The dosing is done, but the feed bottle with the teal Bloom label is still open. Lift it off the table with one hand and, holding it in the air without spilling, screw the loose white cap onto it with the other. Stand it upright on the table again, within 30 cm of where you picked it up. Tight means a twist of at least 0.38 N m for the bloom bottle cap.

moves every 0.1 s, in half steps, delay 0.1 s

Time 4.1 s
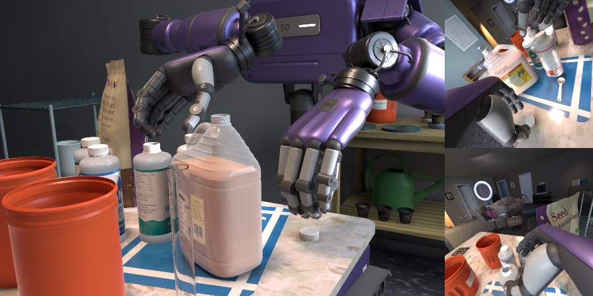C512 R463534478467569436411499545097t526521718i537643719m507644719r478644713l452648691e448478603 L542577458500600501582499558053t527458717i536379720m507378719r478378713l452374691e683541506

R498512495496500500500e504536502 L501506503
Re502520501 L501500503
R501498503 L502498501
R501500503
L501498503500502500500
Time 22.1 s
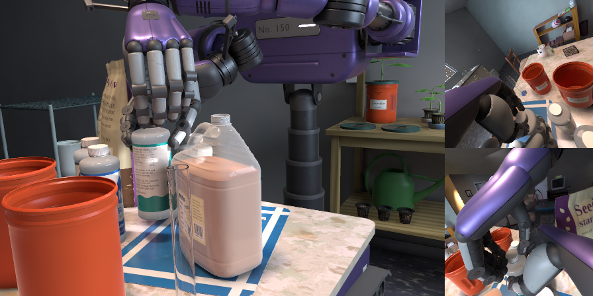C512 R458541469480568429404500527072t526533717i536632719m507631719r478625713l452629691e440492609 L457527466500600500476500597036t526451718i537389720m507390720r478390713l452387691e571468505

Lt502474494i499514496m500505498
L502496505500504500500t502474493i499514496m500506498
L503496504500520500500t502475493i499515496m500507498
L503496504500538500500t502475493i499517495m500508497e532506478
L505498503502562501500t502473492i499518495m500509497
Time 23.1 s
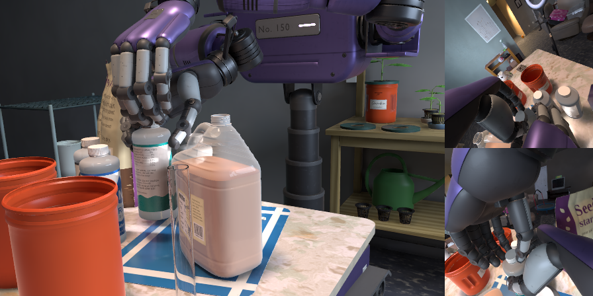C512 R459541469480568429404500527072t526533717i536632719m507631719r478625713l452629691e441492609 L457527467503600498561500580031t526446717i537389720m507389719r479395713l452391691e597469490

L505496503504564505500
L505494503504562505500
L505496503504558505500
L506498501504556505500e495534502
L504498502503556504500
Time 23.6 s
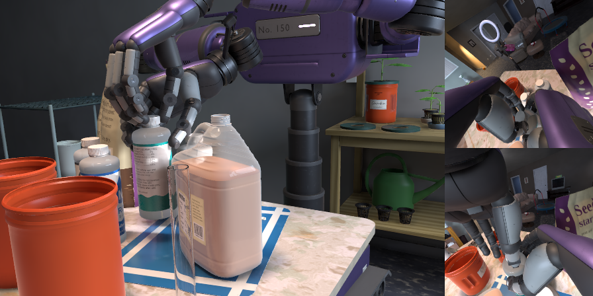C512 R459541469480568429404500527072t526533717i536632719m507631719r478625713l452629691e440492609 L458527467502600499596498529031t526446717i537389719m507389719r479395713l452391691e609474486

L504498502503556504500
L504498502501556503500
L504498502502554501500
L504498502500550500500
L503498504501544498500
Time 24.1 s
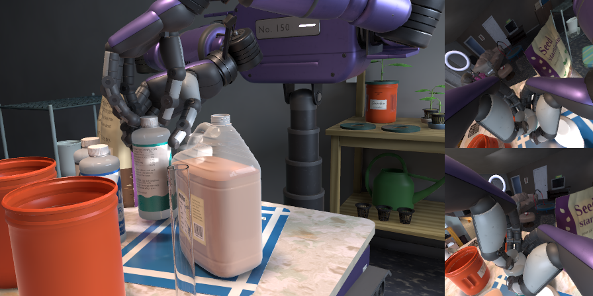C512 R458541469480568429404500527072t526533718i536632719m507631719r478625713l452629691e440492609 L458528467500600500597500474031t526446717i537389720m507389719r479395713l452391691e604480488

L502498505501528498500
hold
L502496505498500499500
L503496504
hold
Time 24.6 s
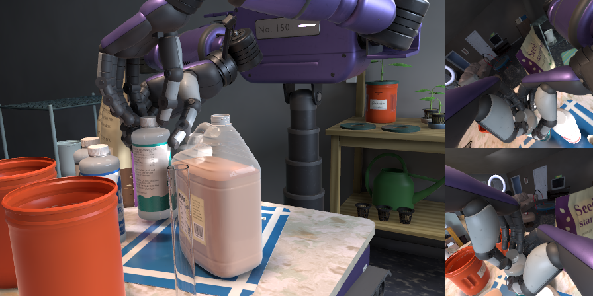C512 R458541469480568429404500527072t526533717i536632719m507631719r478625713l452629691e440492609 L458528467500600500590500457031t525446717i537390719m507389719r479395713l452391691e596480491

hold
hold
hold
L501494503
hold
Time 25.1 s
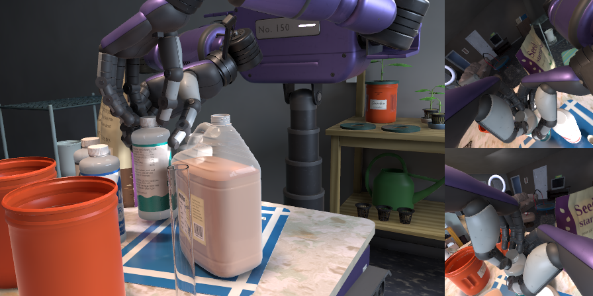C512 R458541469480568429404500527072t526534717i536632719m507631719r478625713l452629691e440492609 L458528467500600500590500457031t525446717i537390719m507389719r479395713l452391691e596480491

hold
L503496504t504469490i498520494
Lt502485496i499510497m500505498
Lt500501500i501500500m500499500
Lt500502500i500499500m500498500r500498500l500498500
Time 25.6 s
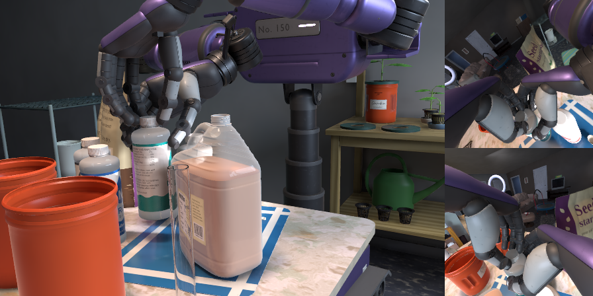C512 R458541469480568429404500527072t526534717i536632719m507631719r478625713l452629691e440492609 L458528467500600500590500457032t526447717i537389720m507389719r479395713l452391691e596480491

Lt500502500i500497500m500497500r500496500l500496500
Lt500502500i500496500m500496500r500495500l500495500
Lt500507500i500492500m500493500r500487500l500488500
Lr500488500l500487500
Lt501505500i499496500l500491500
